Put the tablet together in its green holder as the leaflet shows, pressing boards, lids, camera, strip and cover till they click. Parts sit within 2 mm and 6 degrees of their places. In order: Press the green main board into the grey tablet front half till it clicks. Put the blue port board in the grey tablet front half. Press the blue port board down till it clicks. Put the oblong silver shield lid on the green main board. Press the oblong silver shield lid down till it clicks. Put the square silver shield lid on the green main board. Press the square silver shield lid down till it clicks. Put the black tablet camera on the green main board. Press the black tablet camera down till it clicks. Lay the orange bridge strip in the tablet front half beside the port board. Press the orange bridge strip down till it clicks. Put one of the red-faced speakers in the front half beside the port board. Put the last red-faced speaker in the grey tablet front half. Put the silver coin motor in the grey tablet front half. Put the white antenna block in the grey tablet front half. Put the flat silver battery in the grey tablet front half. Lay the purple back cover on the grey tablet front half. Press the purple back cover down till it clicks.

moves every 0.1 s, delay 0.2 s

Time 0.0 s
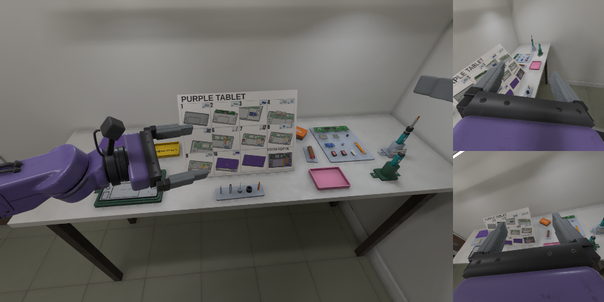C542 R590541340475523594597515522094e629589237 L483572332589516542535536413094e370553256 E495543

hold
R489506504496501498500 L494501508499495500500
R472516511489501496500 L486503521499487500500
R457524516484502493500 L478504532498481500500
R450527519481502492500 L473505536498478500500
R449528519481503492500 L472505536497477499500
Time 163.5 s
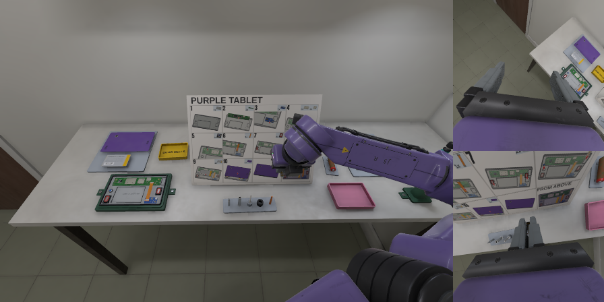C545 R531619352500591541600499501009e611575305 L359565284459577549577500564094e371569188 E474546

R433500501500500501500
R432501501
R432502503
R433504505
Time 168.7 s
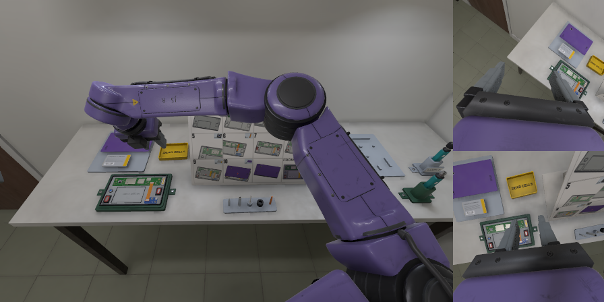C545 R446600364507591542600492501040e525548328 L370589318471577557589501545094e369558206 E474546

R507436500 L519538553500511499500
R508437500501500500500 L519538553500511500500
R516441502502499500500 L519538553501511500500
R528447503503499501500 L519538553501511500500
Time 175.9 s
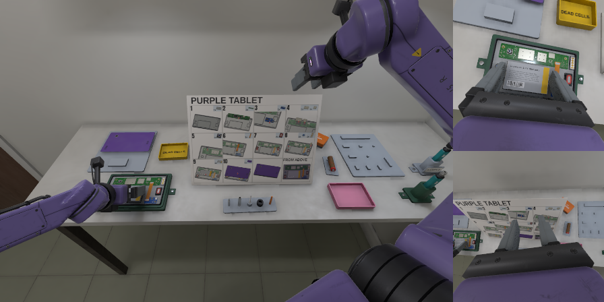C545 R544564374487577563598500520040e612568304 L417644350499576564600500501091e376568249 E474546

hold
hold
hold
L500500500
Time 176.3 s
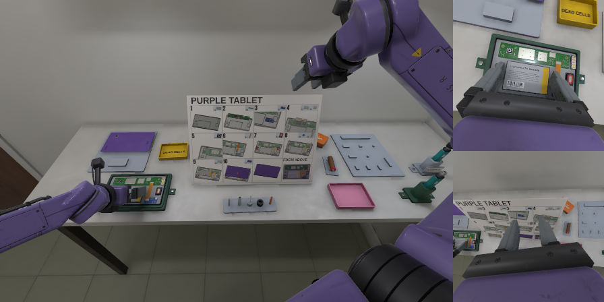C545 R544564374487577563598500520040e612568304 L417644350500576564600500501094e376569249 E474546

L500497500
L500494500
L500490500
L500489499
L500491500
hold
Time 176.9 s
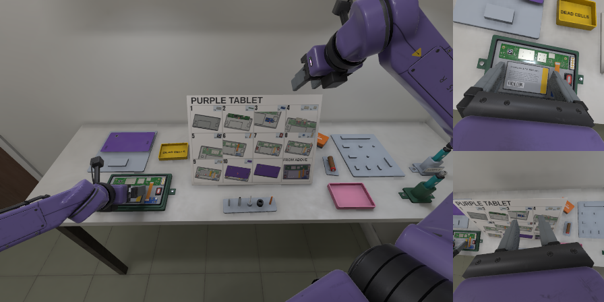C545 R544564374487577563598500520040e612568304 L417642350499577564600500501094e376567249 E474546

hold
L500500500
hold
hold
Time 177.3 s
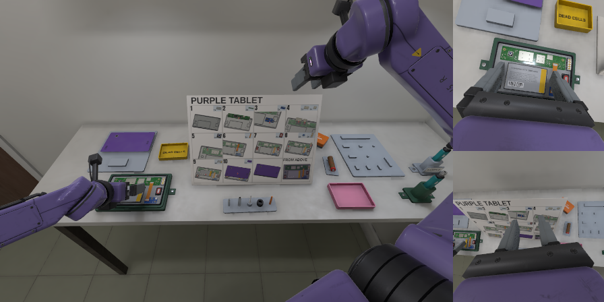C545 R544564374487577563598500520040e612568304 L417640350500577564600500501094e376566248 E474546

R482509497500501500460 L498481504500499499460
R463519494500502500500 L497461508500499499460
R449527492500503500500 L496446511500498499460
R447528491500503501500 L496446511500498498460
R447528491500503501500e479477520 L496448511500498498461
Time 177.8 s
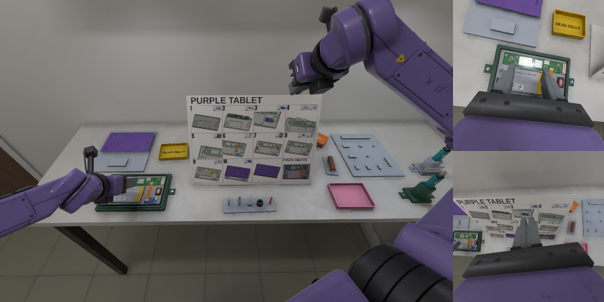C545 R534569372489577563598500517000e609563306 L416630352499576564600499502039e377561247 E474546

R447528491500502502500 L496451511500498498500
R447529491500502502500 L496452511500497499500
R447529491500502502500 L497456510
R447528490500503501500 L498469507500498499500
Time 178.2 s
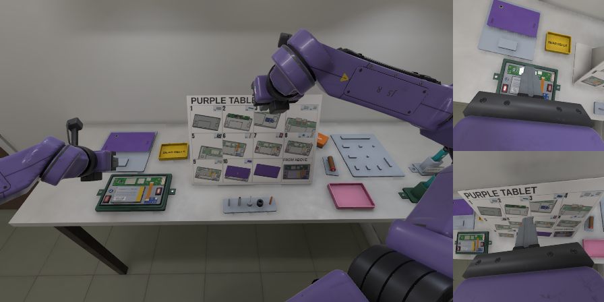C545 R516579369490577563599501514000e600555314 L414612356499577564600497505000e378554247 E474546

R446528491500503501500 L499485503
R446528491500503501500
R446528491500502502500
R447528491500502502500
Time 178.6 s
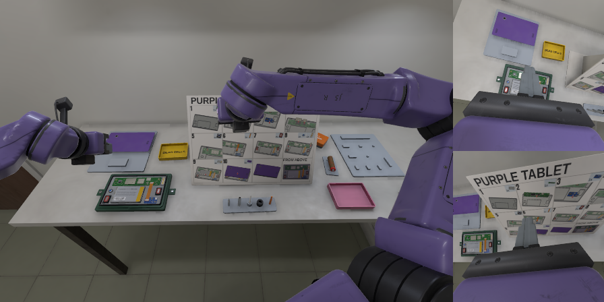C545 R497590366492577564600502509000e585547323 L414604358499577564600496507000e380552247 E474546

R447528491500502502500
R449526491
R453524492500501501500
R468516494
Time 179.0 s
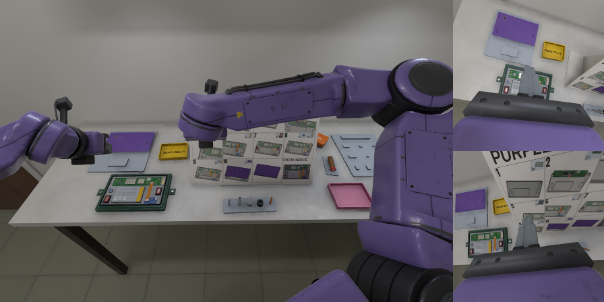C545 R478600363493577564600503507000e565545330 L414604358499577564600496507000e380552247 E474546

hold
hold
hold
hold
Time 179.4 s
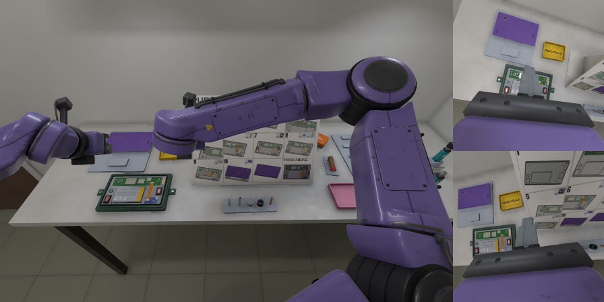C545 R470604362493577564600504506000e557546332 L414604358499577564600496507000e380552247 E474546

B500500501
B501500509
B503500523
R499500500 B506500540
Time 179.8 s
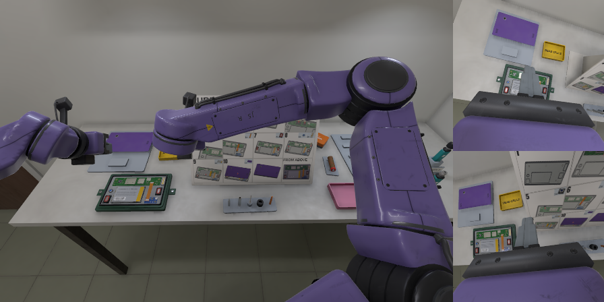C545 R470604362493577564600504506000e557546332 L414604358499577564600496507000e380552247 E474546

R497500500 L497500499 B508500554
B510501564
B511501570
R499500499 B511501570
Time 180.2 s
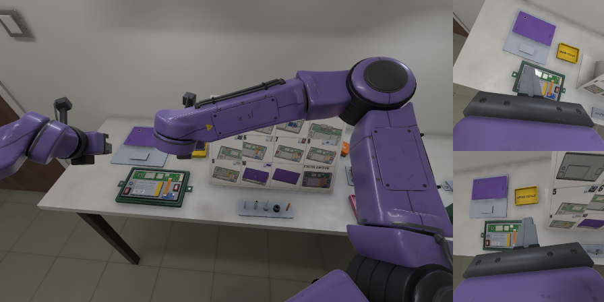C545 R470604362493577564600504506000e556546332 L413604358499577564600496507000e379552246 E474546

B510501567
B509501561
B507500550
R501499500 B505500536
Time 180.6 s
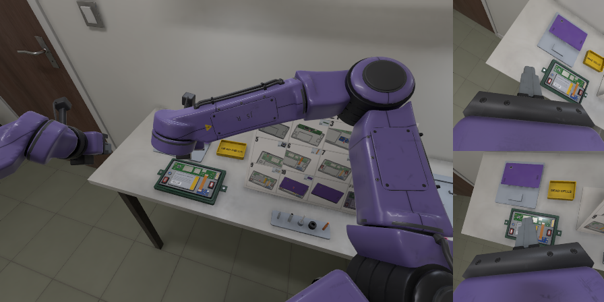C545 R470604362493577564600504506000e556546332 L414604358499577564600496507000e380552246 E474546

R502499500 B503500520
R503499500 L503499500 B504500502
R503500500 L503499501 B511500483
B522499464
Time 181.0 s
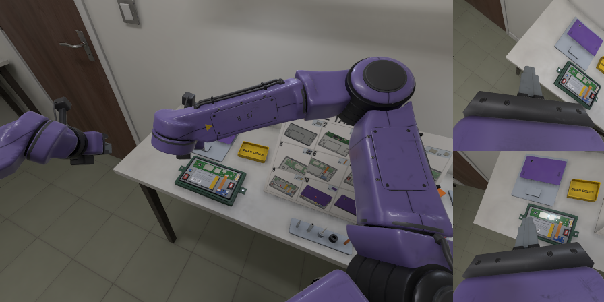C545 R470604362493577564600504506000e556546332 L414604358499576565600496507000e380552247 E474546

R501502504 L501502505 B533499449
R501503505 L501504506499501500500 B540498438
B544497432
R502500501 B544497431
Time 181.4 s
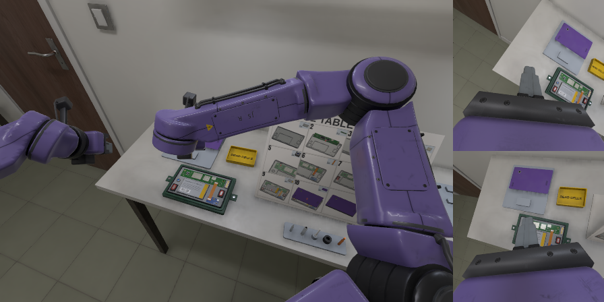C545 R471604362493577564600504506000e557546332 L414604358499576564600496506000e380552247 E474546

L502498499 B541498439
R501499499 B534498450
B524499463
R499499497 B512500482
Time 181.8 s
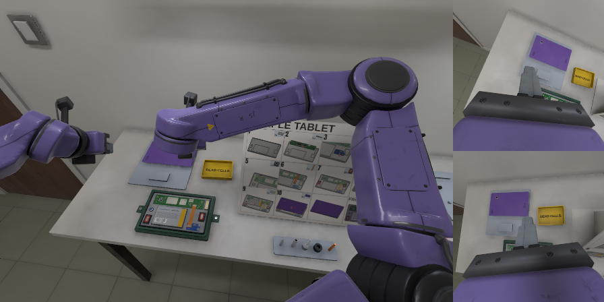C545 R471604362493577563600504506000e557546331 L414604358499577564600496506000e380552246 E474546

L500497496
R499497495 L499497495
hold
hold
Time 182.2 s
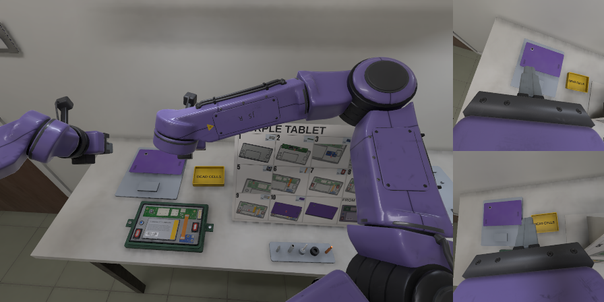C545 R470604362493577564600504506000e557546332 L414604358499577564600496506000e380552247 E474546

hold
hold
hold
hold
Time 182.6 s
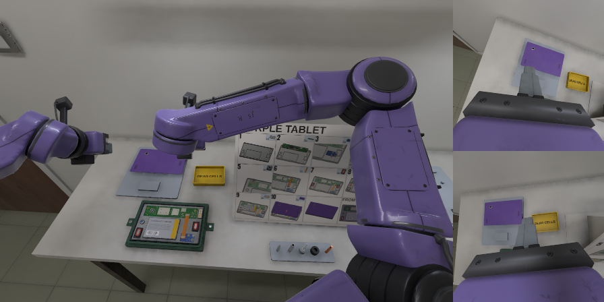C545 R470604361493577564600504506000e557546331 L414604358499577564600496506000e380552246 E474546

hold
hold
R495506517500503500500 L497515513500502500500
R489511532500506500500 L493529525500503500500
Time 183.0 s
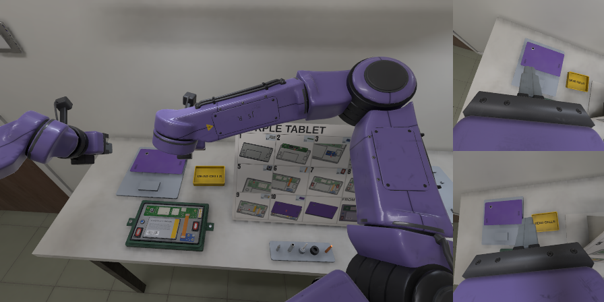C545 R470604362493577564600504506000e557546332 L414604358499577564600496506000e380552247 E474546

R485517545500508500500 L490541535500504500500
R483518548500508500500 L489544538500505500500
R484517546501507500500 L490544537500505500500
R486514540501505500500 L491542535501505500500
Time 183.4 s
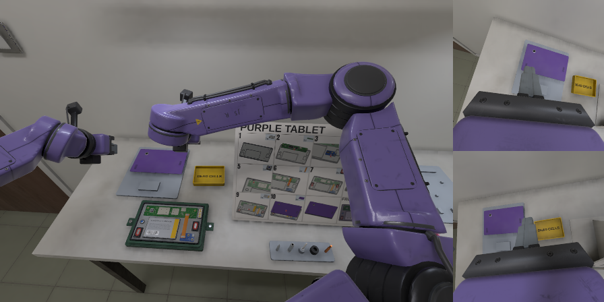C545 R466609375498577564600504498000e549550333 L411616368502577564600496501000e383559255 E474546

R491509527 L491541535501505500500
L491541535501504500500
L491540534
L492536530
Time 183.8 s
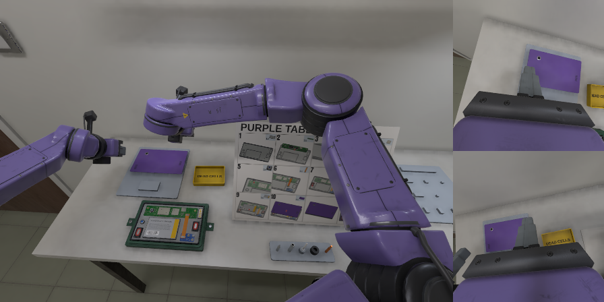C545 R462613386502577564600504493000e542554335 L408631381507577564600496495000e389571265 E474546

L494527520501501500500
L497518510
L499509503
L500504500
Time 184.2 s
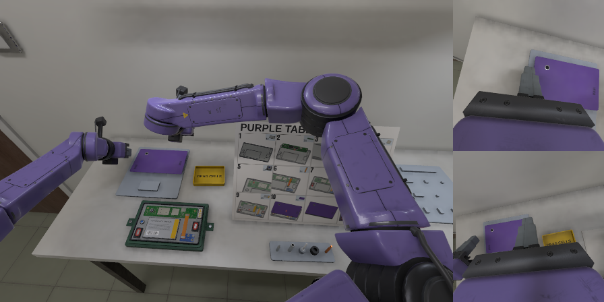C545 R462613386501577564600504494000e542554335 L405641389508577564600495494000e397581272 E474546

hold
hold
hold
R499500500e498493497
Re493480492
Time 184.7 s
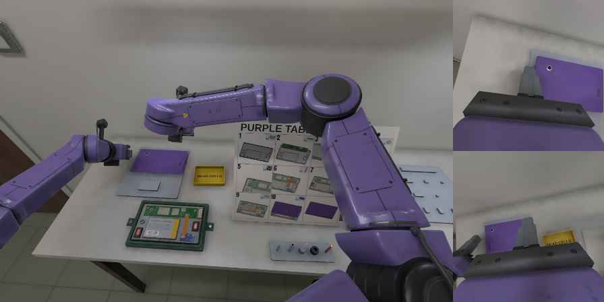C545 R462613386501576564600504494000e542554335 L406643389507576564600496493000e398582272 E474546

Re488468485
Re485462480
Re482462477
Re479464474
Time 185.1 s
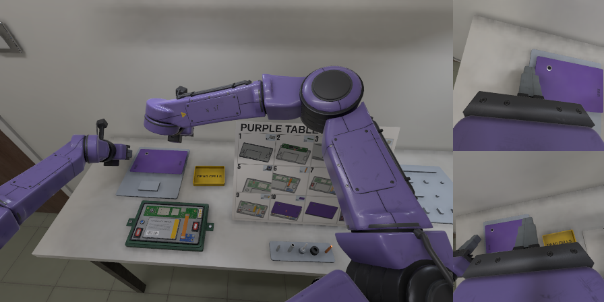C545 R462613386501576565600504494000e539545331 L406643389507576564600496494000e398582272 E474546

Re476467472
Re474471469
Re472474468
Re474480470
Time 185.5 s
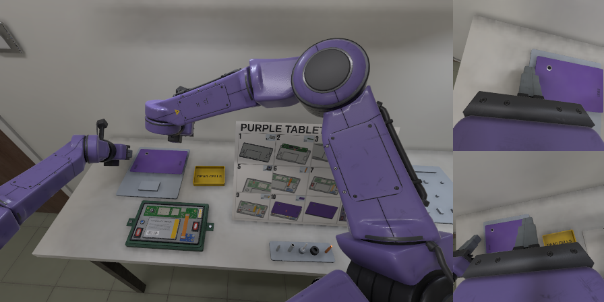C545 R462613386501576565600504494000e530533321 L406643389507576564600496493000e398582272 E474546

hold
hold
R501500500
hold
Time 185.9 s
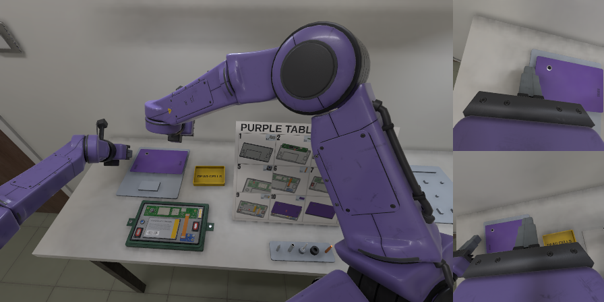C545 R462612386501576565600504494000e524528314 L406643390508576564600496493000e398582273 E474546

hold
R500519499
R500539499e486515506
R500553499e481521508
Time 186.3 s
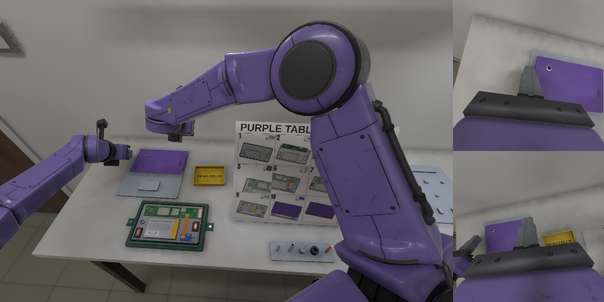C545 R462613386501576564600504494000e523528314 L406643389507576564600496493000e398581272 E474546

R499553500e481523508
R500550499e483524509
R500546498e485524508
R500535499e489519506
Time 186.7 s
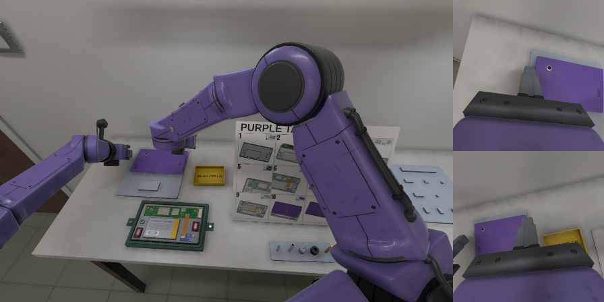C545 R462630386501577564600504493000e517537317 L406643389507576564600496494000e398581272 E474546

R500522499e493513504
R500510500e497505501
hold
hold
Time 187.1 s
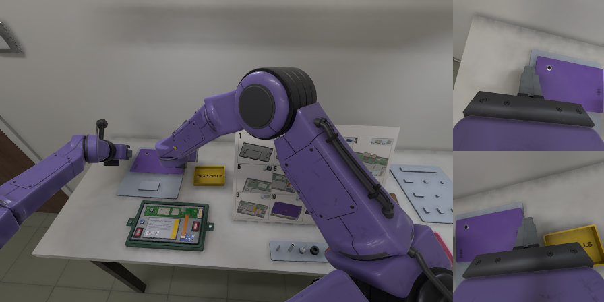C545 R462642385501577564600504494000e513542319 L406643389507576564600496494000e398581272 E474546

R500499500
hold
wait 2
R499506500 L501505500
R498511501500500501500 L503511500499500501500
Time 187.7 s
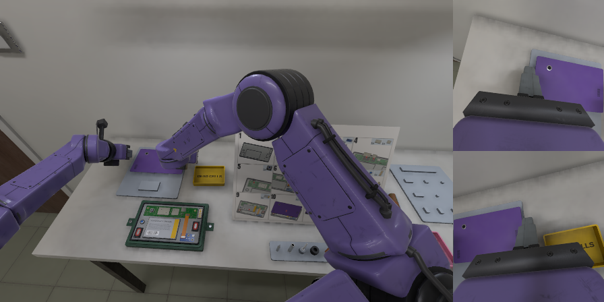C545 R462642386501576564600504494000e513542319 L406643389507576564600496493000e398581272 E474546

R497513501 L504512499
R497508501 L503509500
R496504500 L503504499
R495500499 L504501499
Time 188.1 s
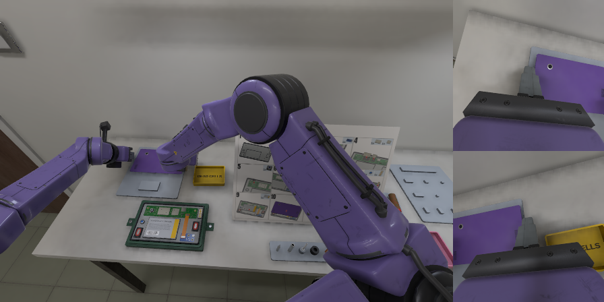C545 R461646386501577564600505494000e512545319 L407646389507577563600497493000e399583273 E474546

R496500499 L504499499
hold
L502500500
R499500500
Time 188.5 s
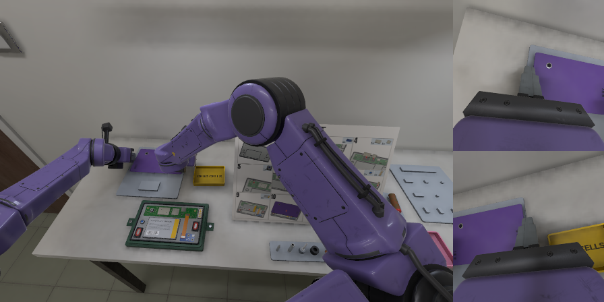C545 R460646386501576564600504493000e511546320 L407646389506577564600497494000e399583273 E474546

hold
R499499500 L502498500
R499491499 L503490499
R500482495 L504482496
R504478484 L507478485
R508480472 L512480472
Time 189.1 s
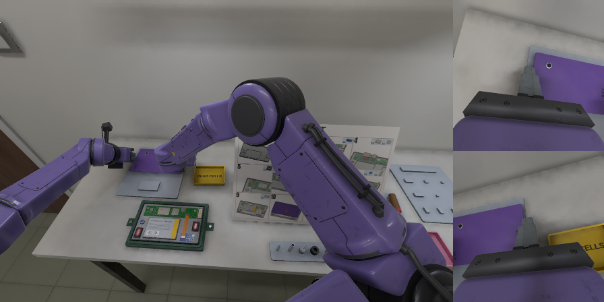C545 R460645386501577564600504493000e512544319 L408645389506577563600497494000e398581272 E474546

R511486461e504471481 L515487460
R513491456e502473479 L517493455500500499500
R514496454e501476479 L518497454
R514499455e501480480 L518499454
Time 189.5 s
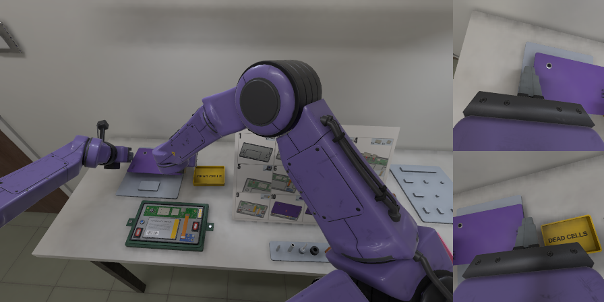C545 R463639376501576565600504494000e514534313 L411639379506577564600497494000e388572264 E474546

R514500455e501482481 L518499454
R514500454e501483481 L518500453
R515499454e501484481 L518500453
R514499454e501485481 L518500453
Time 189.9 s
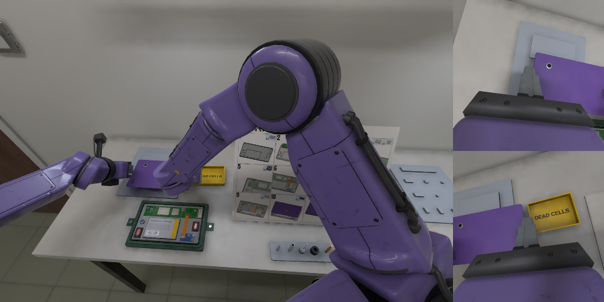C545 R469638360501576564600504493000e514527306 L416638363506577564600497494000e380567254 E474546

R514499454 L518500454
R515500454e504490490 L518500454
R514501456e506494497 L518501455
R513503458 L517503457
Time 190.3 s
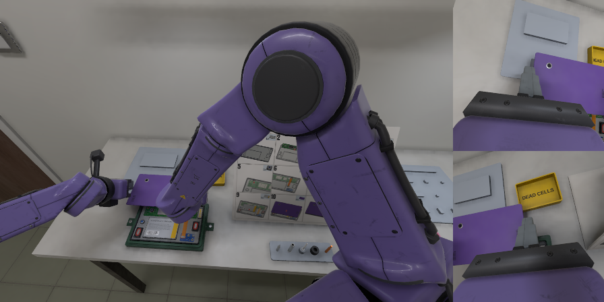C545 R474638344501576565600504493000e515523300 L421638347506577564600497494000e375565245 E474546

R512505461 L516505461
R510506465e500503504 L514506465
R506507477e499506508 L510507476
R502507489 L506508488
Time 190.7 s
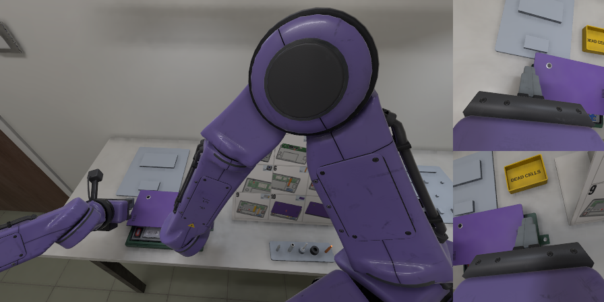C545 R479639329501576564600504493000e515522299 L426639332506577564600497494000e371566238 E474546

R500505498
hold
L502501499
hold
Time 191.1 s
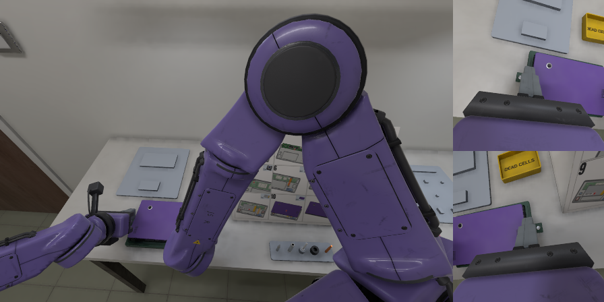C545 R481641324501577564600504493000e514524301 L428641328506577564600497494000e371567237 E474546

hold
hold
hold
R499502500 L503502500
R500504501500499500500 L504504499
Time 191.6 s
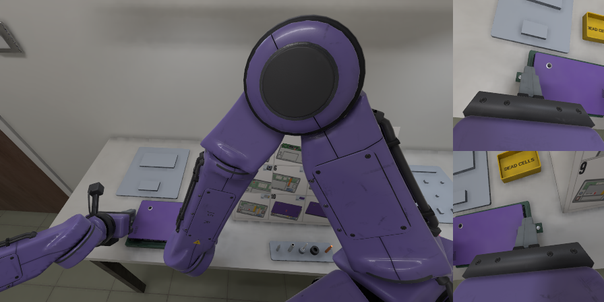C545 R481641324501577564600504493000e514524301 L428641328506577564600497494000e371567237 E474546

R500506501 L504506499500500499500
R500505501 L503505500
R499503500 L503503500
R499501500 L502501500
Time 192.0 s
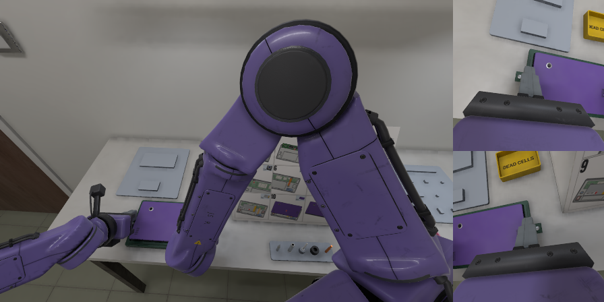C545 R481643325501577564600503494000e513525302 L428643328506577564600496495000e371568237 E474546

R500500500 L501500500
R502499500 L499500500
R503498500 L498498500
R503497500 L497497500
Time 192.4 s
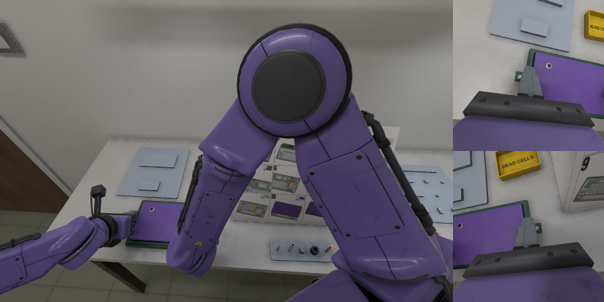C545 R481643325501577564600504494000e513525302 L428644328506577564600496494000e371568238 E474546

R502494500 L498494500
R499492500 L501492500
R493494500500500499500 L508494500500500501500
R485498500500500498500 L515497499500500502500
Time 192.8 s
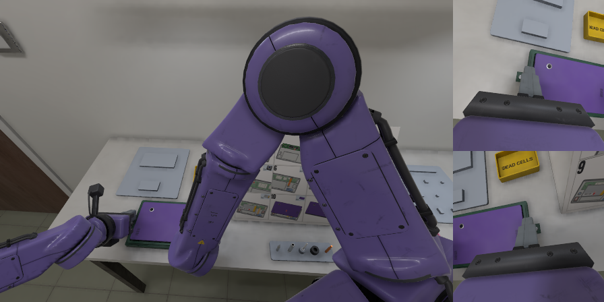C545 R482642325501577564600504494000e515524302 L428642328507577564600496494000e371567237 E474546

R480501501500500497500 L520501499500500503500
R480502502500500497500 L521502500500500503500
R485504501 L515504500
R492506500 L508506500
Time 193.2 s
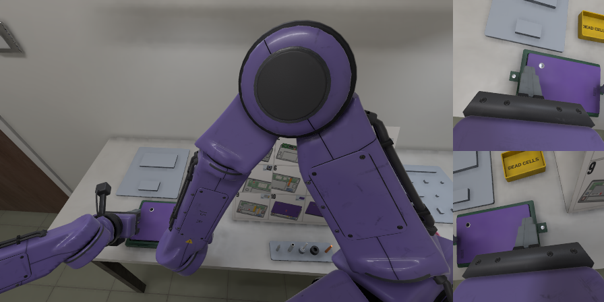C545 R476641325503576564600501494000e512525302 L434641328504577564600499494000e373566242 E474546

R497505500e497506506 L503505500
Re500503505
hold
L500501500500500501500
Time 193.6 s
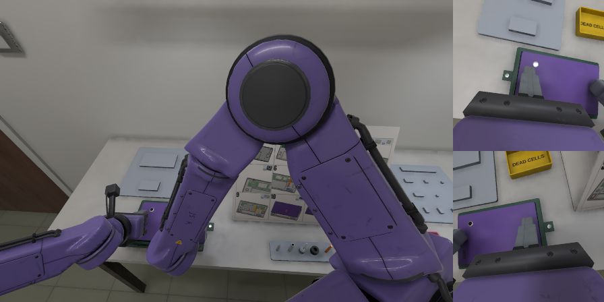C545 R474643325504576564600500494000e510528303 L436643328504577564600500494000e374567244 E474546

hold
hold
R500503501 L500503501
R500505501 L500505501
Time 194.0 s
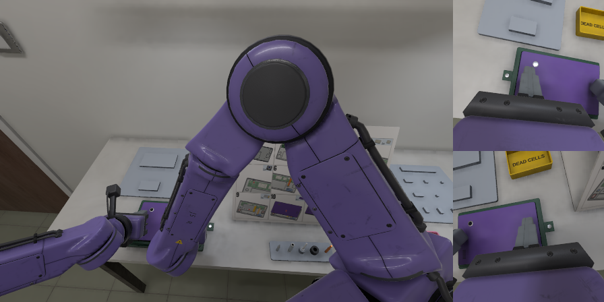C545 R474643325503576564600500494000e510528303 L436643328503577564600501495000e374567245 E474546

R500507502 L500507502
R500508502499500500500e499507508 L500509502
Re500507509
hold
